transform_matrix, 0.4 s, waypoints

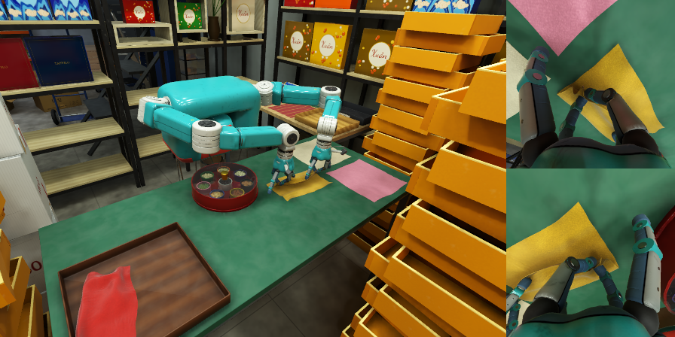R 454 75 35, 0 0 -100, -98 -21 0, 0, tips 0 3 120, 76 0 122, 0 15 120, -83 0 119. L 470 273 33, 0 1 -100, 100 6 0, 0, tips 0 -3 120, 75 0 122, 0 -14 120, -75 0 122. Base. Camera 1097 -560 648, -68 52 -52, 59 81 4
right matrix: 0.211 -0.977 0.004 0.454 -0.977 -0.211 -0.004 0.075 0.004 -0.003 -1.000 0.035; gripper: 0.000; thumb: 0.000 0.003 0.120; index: 0.076 0.000 0.122; middle: 0.000 0.015 0.120; ring: -0.083 0.000 0.119
left matrix: -0.063 0.998 -0.003 0.470 0.998 0.063 0.006 0.273 0.006 -0.003 -1.000 0.033; gripper: 0.000; thumb: 0.000 -0.003 0.120; index: 0.075 0.000 0.122; middle: 0.000 -0.014 0.120; ring: -0.075 0.000 0.122
base: 0.000 0.000 0.000

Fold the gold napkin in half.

right matrix: 0.184 -0.983 0.002 0.461 -0.983 -0.184 -0.004 0.074 0.004 -0.002 -1.000 0.033; thumb: 0.000 0.022 0.102; index: 0.075 0.000 0.122; middle: 0.000 -0.014 0.099; ring: -0.084 0.000 0.118
left matrix: -0.046 0.999 -0.004 0.485 0.999 0.046 0.006 0.273 0.006 -0.004 -1.000 0.030; thumb: 0.000 -0.023 0.102; index: 0.076 0.000 0.122; middle: 0.000 0.017 0.097
